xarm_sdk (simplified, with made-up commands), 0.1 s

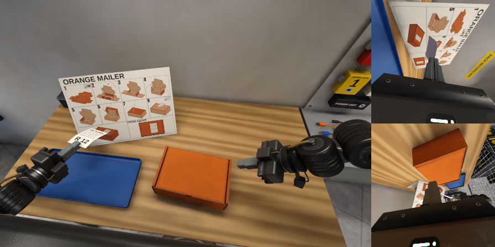R 383 -137 171, 16 65 -74, -97 24 0, 0. L 391 423 158, 94 -24 -24, 23 -5 97, 0. Base. Head 7 53. Camera 124 9 697, 60 7 -79, 12 -99 0
right.set_servo_cartesian([383.2, -137.2, 171.0, 179.8, 42.0, -104.2])
right.set_gripper_position(0)
left.set_servo_cartesian([391.0, 423.3, 158.4, 103.7, 0.5, 75.7])
left.set_gripper_position(1)
base.move(0.0, 0.0, 0.0)
head.move(7.0, 52.6)

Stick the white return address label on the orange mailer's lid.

right.set_servo_cartesian([383.4, -137.2, 170.9, 179.7, 42.0, -104.2])
left.set_servo_cartesian([402.8, 369.4, 156.2, 103.8, 0.6, 75.5])
left.set_gripper_position(0)
base.move(0.1, 0.0, 0.0)
